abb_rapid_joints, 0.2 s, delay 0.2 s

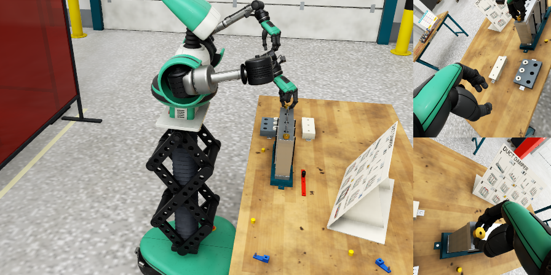R joints 107 7 -101 102 71 -99 121, 422 55 225, 0 -2 -100, 88 -48 1, 18, tips 15 30 124, 24 63 125, 6 63 125, -10 42 56, -22 42 51. L joints 123 109 -88 115 111 -89 -24, 316 428 357, -1 -1 -100, -81 58 0, 29, tips 15 -25 125, 24 -68 125, 7 -69 125, -10 -40 66, -22 -39 60. Torso joints 345. Base. Camera 375 -1695 1012, -15 86 -49, 98 18 0
T_ROB_R: MoveAbsJ [107.0,7.1,-100.9,101.9,71.2,-98.9,121.4], vmax, fine, tool0;
T_ROB_R: g_MoveTo 17.6;
T_ROB_R: Set_thumb [14.9,30.4,123.9];
T_ROB_R: Set_index [24.0,63.3,125.3];
T_ROB_R: Set_middle [5.7,62.8,125.1];
T_ROB_R: Set_ring [-10.3,42.0,56.3];
T_ROB_R: Set_little [-22.0,42.1,50.7];
T_ROB_L: MoveAbsJ [122.7,108.8,-88.1,114.8,111.4,-88.9,-23.5], vmax, fine, tool0;
T_ROB_L: g_MoveTo 29.0;
T_ROB_L: Set_thumb [14.7,-24.9,124.5];
T_ROB_L: Set_index [24.0,-68.5,125.5];
T_ROB_L: Set_middle [6.7,-69.3,125.3];
T_ROB_L: Set_ring [-9.9,-39.8,65.9];
T_ROB_L: Set_little [-21.6,-39.0,59.7];
Set_torso [345.2];
Set_base [0.0,0.0,0.0];

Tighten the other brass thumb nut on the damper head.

T_ROB_R: MoveAbsJ [103.3,-2.7,-99.0,85.7,80.1,-113.6,142.6], vmax, fine, tool0;
T_ROB_R: g_MoveTo 2.6;
T_ROB_R: Set_thumb [17.8,44.2,119.9];
T_ROB_R: Set_index [22.9,56.8,123.5];
T_ROB_R: Set_middle [5.7,57.0,123.0];
T_ROB_R: Set_ring [-10.5,42.2,56.2];
T_ROB_R: Set_little [-21.6,42.1,50.6];
T_ROB_L: g_MoveTo 29.1;
T_ROB_L: Set_thumb [14.0,-24.3,124.8];
T_ROB_L: Set_index [24.3,-69.0,125.5];
T_ROB_L: Set_middle [6.7,-69.2,125.2];
T_ROB_L: Set_ring [-9.9,-39.9,66.1];
T_ROB_L: Set_little [-21.3,-39.0,58.9];
